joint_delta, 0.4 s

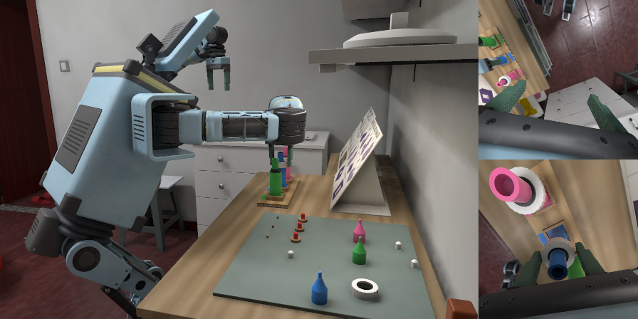R joints 118 36 -85 93 88 -93 -146, 553 -182 122, 0 0 -100, 39 -92 0, 61. L joints 146 24 -76 84 113 -115 68, 484 120 402, 0 0 -100, 0 100 0, 110. Torso joints 355. Base. Camera -384 -1179 476, 58 78 -24, 80 -60 -3

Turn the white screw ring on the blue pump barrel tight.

R500500500500499499289500 L501500500499500500500500 B500500500
